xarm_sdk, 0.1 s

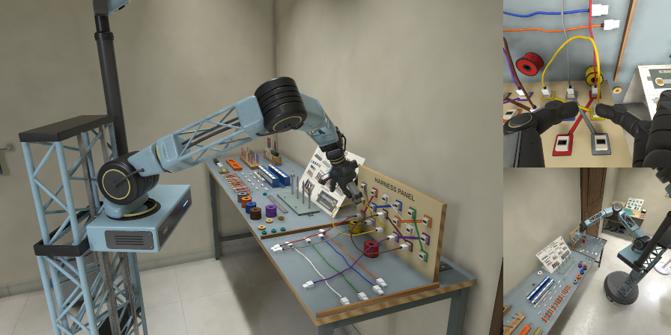R 779 405 159, 36 16 -92, -33 94 3, 26, tips 0 -26 158, 30 123 159, 0 23 160, -30 119 162. Base. Camera 555 -996 719, -12 95 -29, 99 11 -4
arm.set_servo_cartesian([778.5, 405.3, 158.6, 178.0, 23.0, -161.4])
arm.set_gripper_position(143)
arm.move_thumb(0.0, -25.6, 157.6)
arm.move_index(30.3, 122.9, 158.7)
arm.move_middle(0.0, 23.3, 159.7)
arm.move_ring(-30.3, 119.5, 161.5)
base.move(0.0, 0.0, 0.0)

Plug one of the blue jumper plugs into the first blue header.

arm.set_servo_cartesian([776.9, 343.1, 165.4, 178.0, 23.0, -176.9])
arm.set_gripper_position(138)
arm.move_thumb(0.0, -25.3, 157.8)
arm.move_index(30.3, 124.2, 157.8)
arm.move_middle(0.0, 22.7, 159.6)
arm.move_ring(-30.3, 122.8, 158.3)
